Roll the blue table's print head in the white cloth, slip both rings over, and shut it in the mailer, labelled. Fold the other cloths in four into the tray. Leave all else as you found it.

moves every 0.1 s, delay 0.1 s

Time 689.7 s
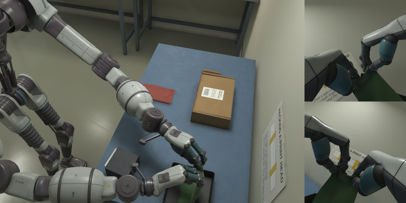C548 R540733353577564509563423507000t525566645i531581658m505570656e371707349 L546731373559564451451577541000t523443649i531426656m506430655e439721506

R510508497 L509508497
R507508498500500501500 L507508498
R505505498500500501500 L506506499
R504502498 L503503499e503495498
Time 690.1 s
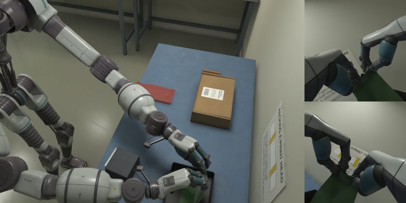C548 R544736352576564508564423507000t525566645i531581658m505570656e375708352 L549734372559564451451577541000t523443649i531426656m506430655e438720502

R502502500 L501502499e504495501
Le503497501
L500501500500500501500
hold
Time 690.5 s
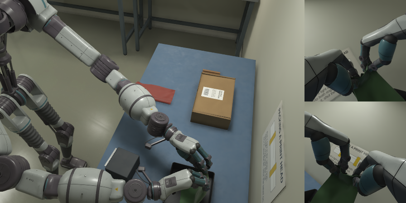C548 R545737352576564508564423507000t525566645i531581658m505570656e376708352 L550735372559564451451577541000t523443649i531426656m506430655e439719502

hold
hold
L500500500
hold
R500500500
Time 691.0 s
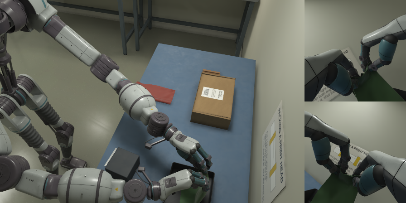C548 R545737352576564508564423507000t525566645i531581658m505570656e376708352 L550735372559564451451577541000t523443649i531426656m506430655e439719502

R501501499 L500501499
R502503499 L501503499501500500500
R503505498500499501500 L502505498501500501500e504495498
R504507498500499502500 L504507498501499501500e505492497
R506508497500499502500e510497505 L505509498501498502500e504491495
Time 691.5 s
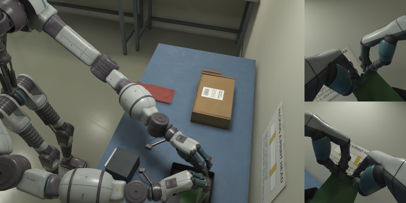C548 R546738351575565509565424507000t525566645i531581658m505570656e378707353 L551736371559565452450576542000t523443649i531426656m506430655e440717502

R507510498500498502500e512498507 L505510497502498502500e503492493
R506511497500498503500e512496506 L504512497502498502500e503492492
R505512496499498504500 L503512497502498502500e503492493
R503512496499498504500 L502511497502498503500e503491494
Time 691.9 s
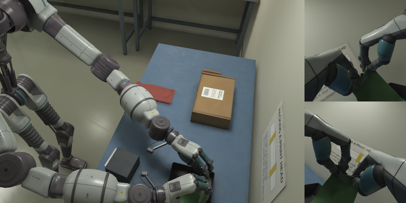C548 R548743350573568510567427509000t525566645i531581658m505570656e382706355 L553741370558568455447574542000t523443649i531426656m506430655e441714499

R501512498499497504500 L499512497503498504500e503492494
R499513498499497504500 L497513498503497503500e503494496
R497512498499497504500 L495511498503497503500e503494498
R495512498500498504500 L493511499502497503500e503495500
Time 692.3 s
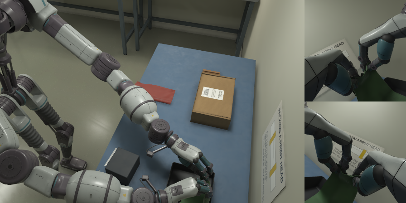C548 R548748349569572512571430513000t525566645i531581658m505570656e385703356 L552746369557572459442570542000t523443649i531426656m506430655e442711497

R493512499500498504500 L492512500502498503500e503497502
R492511500499498504500 L491512500502498503500e503498503
R492511501499498503500 L490511501502498503500e503499504
R492509501499498503500 L490508501502498503500e503498505
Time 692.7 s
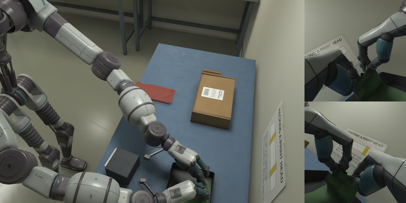C548 R545753349565575513573434516000t525566645i531581658m505570656e384702354 L548751369555575463438566542000t523443649i531426656m506430655e443711498

R491510501500499503500 L490509501e503498505
R490509501500499503500 L490510501502499502500e503498504
R490511501500499503500 L489510500502499503500e503499504
R491509501499498503500 L490508501502499503500e502500504
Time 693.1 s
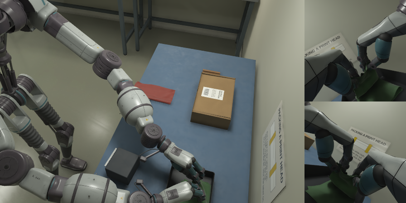C548 R541757349562578514576437517000t525566645i531581658m505570656e382701352 L544755370553577466435563542000t523443649i531426656m506430655e444710500

R491510501499499503500 L490509501502499503500
R491509501499499503500 L491510502502499503500
R491509501499499504500 L491509501502499503500
R493507501 L493508501502499503500
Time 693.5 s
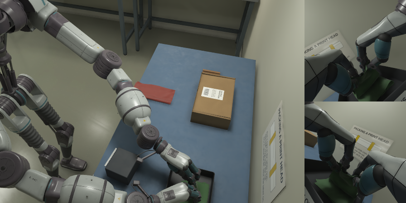C548 R537761350558580514578441519000t525566645i531581658m505570656e380700350 L540758371550580468432560543000t523443649i531426656m506430655e444711501

R495505501500499502500 L494505500
R496505501500499502500 L496504500501500502500
R498503500 L497503501
hold
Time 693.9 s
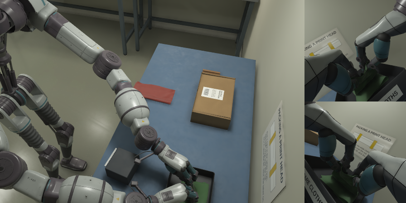C548 R536762350556582514579442520000t525566645i531581658m505570656e379699349 L538760371549582470430557543000t523443649i531426656m506430655e444712501

R499501500
hold
hold
R500497500500501499500 L501497500500500499500
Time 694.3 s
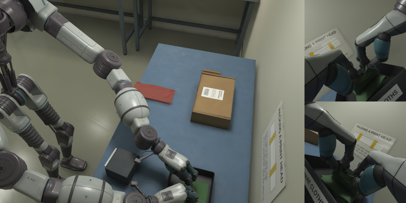C548 R535762350556582514579443520000t525566645i531581658m505570656e379699349 L538760371548582470430557543000t523443649i531426656m506430655e444712501

R501494500 L501494500499500499500
R502490500500501498500 L502489500498501498500
R502485500501501496500 L503486501498502497500
R502482501501502495500 L504481501497502496500
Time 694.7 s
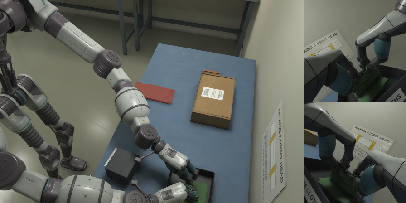C548 R536759350558580514578440519000t525566645i531581658m505570656e378699348 L539756371550580468432560543000t523443649i531426656m506430655e444712503

R502478502502503494500 L504477501497503495500e507496510
R502473502501503494500 L504473501496503495500e508495512
R500474502501503494500 L503472503496503495500e507496513
R498473503501502494500 L500473503496503495500e505499513
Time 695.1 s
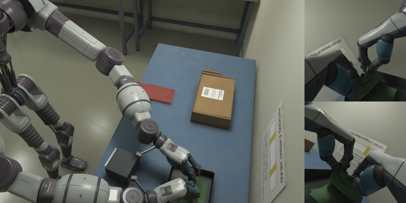C548 R537749351565575512574434515000t525566645i531581658m505570656e374700346 L540746371554575462438566543000t523443649i531426656m506430655e447710507

R496473504502502494500 L499471503497503495500e506498514
R495472504501502494500 L497472504497502496500e506498514
R493473504501503495500 L495473504497502496500e505499514
R492471504501502495500 L494473505497502496500e505499515
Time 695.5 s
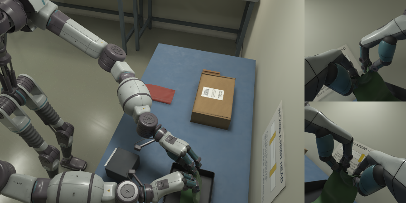C548 R535738352571570511569429511000t525566645i531581658m505570656e368701343 L539735373557570457444571542000t523443649i531426656m506430655e449709513

R490472505501502495500 L493473505497503496500e505498515
R489475506501502495500 L491474505497503496500e505499515
R488475506501502495500 L490475505497502496500
R486476505501502496500 L488476505497502497500
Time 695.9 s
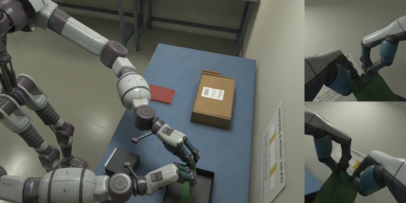C548 R531727354575565510565424508000t525566645i531581658m505570656e361701340 L536724374560565453449576541000t523443649i531426656m506430655e451709519

R483480506501501496500 L486480506498502498500
R482483507500501496500 L483483506498502498500
R481488507500501497500 L482487506498501498500e500503513
R483491506 L483493506e499505511
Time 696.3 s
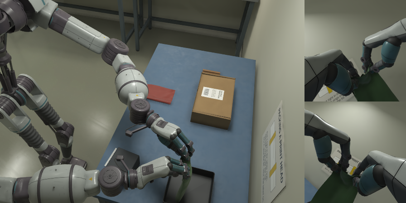C548 R524720356578562508561421507000t525566645i531581658m505570656e353702338 L529717377560562450452579540000t523443649i531426656m506430655e451710525

R485494504501500498500 L485494504499500498500e499504509
R488498504 L489499503
R491502503 L492500502
hold
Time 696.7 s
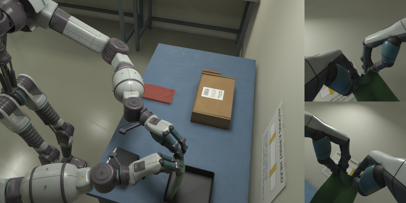C548 R519718358579560509560420506000t525567645i531582658m505570656e348704337 L525715378561560449454580539000t523443649i531426656m506430655e451712528

hold
L500501500
hold
R500500500
